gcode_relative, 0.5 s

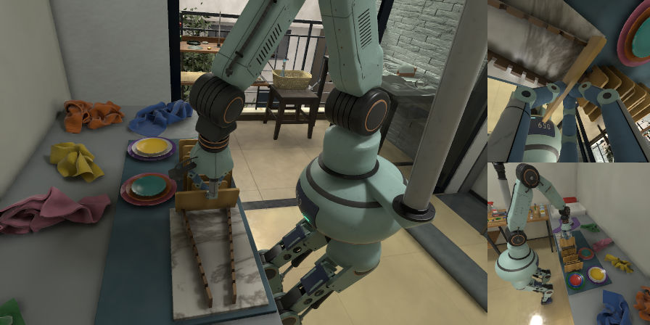R 352 77 118, 0 -25 -97, 2 -97 25, 2, tips 0 -12 147, 6 5 144, -5 4 146. Base. Camera 439 627 548, -24 -81 -53, -97 23 9

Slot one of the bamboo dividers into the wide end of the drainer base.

G91 G1 X-0.3 Y-12.3 Z-1.6 A8.0 B-0.1 C0.0 S4.6
M100 (thumb) 0.0 -0.2 -0.9
M100 (middle) 2.9 1.9 -1.0
